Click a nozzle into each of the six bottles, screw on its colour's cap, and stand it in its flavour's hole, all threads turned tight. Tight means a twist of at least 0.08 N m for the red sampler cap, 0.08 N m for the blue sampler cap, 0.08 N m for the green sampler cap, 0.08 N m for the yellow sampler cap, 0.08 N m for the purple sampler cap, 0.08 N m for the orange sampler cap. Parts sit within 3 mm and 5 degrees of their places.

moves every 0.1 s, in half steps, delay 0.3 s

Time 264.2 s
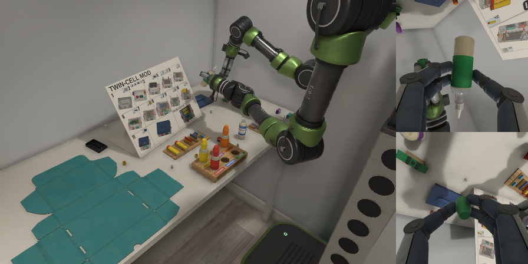C534 R529632566474596487498486401012t500485644i512515646m488513646e611609513 L512627545476517596411456485025t500522645i512479646m488480646e572621413

R493408412570416521500
R498418423567430520500
R499444445551448518500
R496470466536466513500
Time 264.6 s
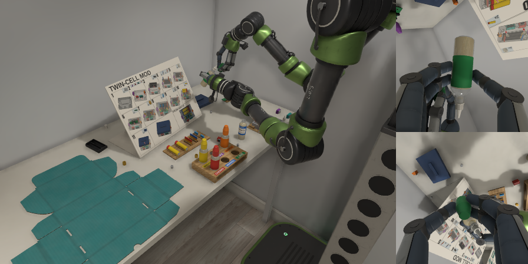C534 R525617552467594501550518415012t500485644i512515646m488513646e617614504 L512627545476517596411456485025t500522645i512479646m488480646e572621413

R495488483521482508500
hold
hold
Rm500484493
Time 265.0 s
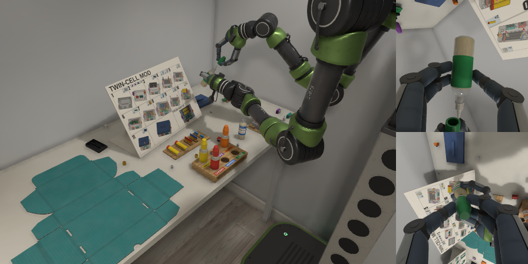C534 R524607542456588517570546445012t500485644i512515646m488513646e626618498 L512627545476517596411456485025t500522645i512479646m488480646e572621413

hold
R503500497
R501502499499500499500
R492512500497498494500
R481524503493498490500
